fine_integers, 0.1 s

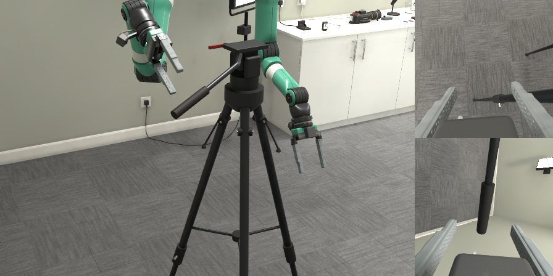R 416 -332 1396, 82 12 -57, 57 -2 82, 80. L 329 200 984, 48 0 -88, 0 -100 0, 80. Base. Camera 1649 -849 1843, -81 40 -42, 44 90 1
41559,-33191,139599,16357,17084,9787,7985,32947,19958,98386,-30439,2,-7772,8000,0,0,0

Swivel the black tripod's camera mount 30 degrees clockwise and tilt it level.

done
